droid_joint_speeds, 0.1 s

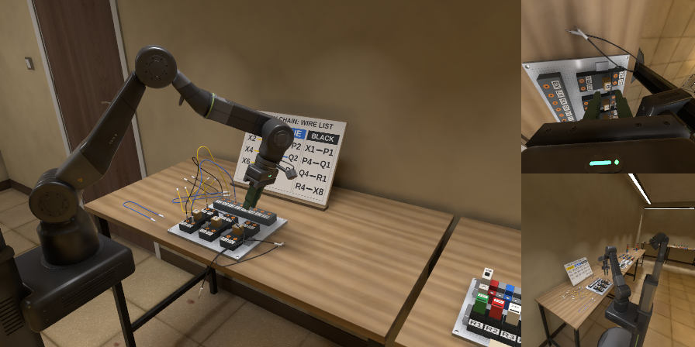R joints 37 51 65 2 88 48, 433 -356 133, -31 27 -91, -95 -11 29, 26. Torso joints 473. Base. Camera -372 -1022 677, 73 56 -39, 59 -80 -5

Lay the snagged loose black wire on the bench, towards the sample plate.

[0.19, 0.06, -0.12, 0.39, 0.08, 0.87, 0.77, 0.000, 0.000, 0.000, 0.00]
